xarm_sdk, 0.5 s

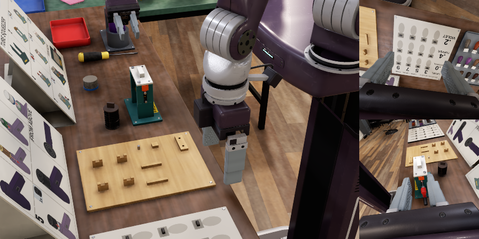R 376 -354 176, 0 93 -37, 100 1 1, 32. L 356 330 251, 0 0 -100, 0 100 0, 94. Base. Camera 602 916 767, -23 -79 -57, -96 29 0
right.set_servo_cartesian([376.2, -354.2, 175.7, 178.5, -68.0, 91.7])
right.set_gripper_position(289)
left.set_servo_cartesian([356.0, 330.4, 250.7, -179.8, -0.1, 180.0])
left.set_gripper_position(850)
base.move(0.0, 0.0, 0.0)

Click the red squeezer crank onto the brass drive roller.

finish()
